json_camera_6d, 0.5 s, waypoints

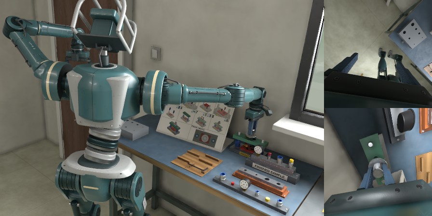R 467 120 1617, -5 93 35, -71 22 -67, 27. L -440 -181 1650, -4 93 36, 98 11 -16, 110. Base. Camera 1597, 5 -93 -36
{"right": {"position": [0.467, 0.120, 1.617], "rotation": [0.706, 0.281, -0.650, -0.707, 0.218, -0.673], "gripper": 0.027}, "left": {"position": [-0.440, -0.181, 1.650], "rotation": [0.183, -0.342, 0.922, 0.982, 0.107, -0.156], "gripper": 0.110}, "base": [0.000, 0.000, 0.000]}

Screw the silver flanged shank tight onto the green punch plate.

{"right": {"position": [0.466, 0.121, 1.618], "rotation": [-0.391, 0.308, -0.867, -0.919, -0.182, 0.350], "gripper": 0.000}, "left": {"position": [-0.440, -0.182, 1.650], "rotation": [0.183, -0.342, 0.922, 0.982, 0.107, -0.155], "gripper": 0.110}, "base": [0.000, 0.000, 0.000]}
